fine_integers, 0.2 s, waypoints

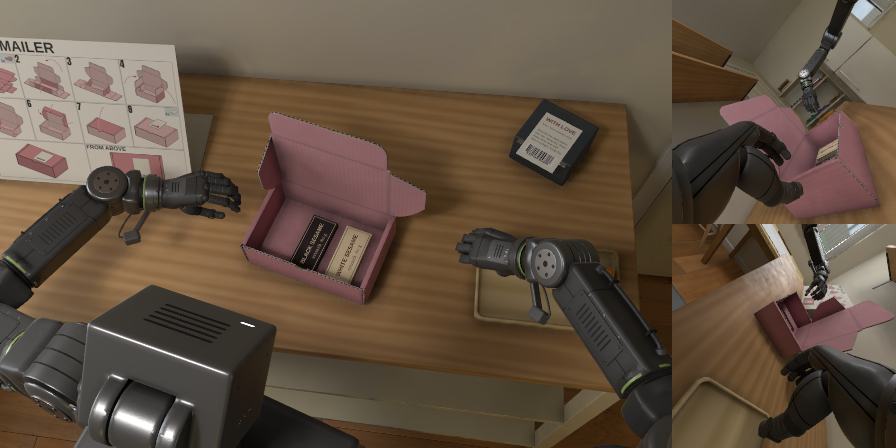R 518 -179 111, 31 2 -95, -6 100 0, 59, tips 12 4 105, 18 75 106, 3 75 105, -11 76 102, -23 77 91. L 437 275 112, 29 -57 -77, -36 68 -64, 30, tips 13 -18 105, 18 -60 106, 3 -61 105, -11 -61 102, -23 -63 92. Base. Camera 38 -197 1140, 39 24 -89, 42 -91 -6
51837,-17936,11089,-822,28254,183,5915,1224,355,10479,1756,7516,10564,335,7544,10549,-1061,7589,10237,-2348,7708,9066,43709,27478,11202,-6707,27338,-9850,3007,1278,-1798,10477,1761,-6027,10550,341,-6102,10531,-1084,-6075,10218,-2292,-6270,9177,0,0,0

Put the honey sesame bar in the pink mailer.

54398,-26184,10425,-946,28261,200,5889,1227,381,10480,1754,7499,10565,342,7596,10553,-1059,7541,10234,-2356,7709,9065,43707,27494,11201,-6699,27334,-9846,3039,1285,-1769,10482,1760,-6069,10580,342,-6109,10528,-1085,-6069,10221,-2295,-6254,9177,-2,1,1
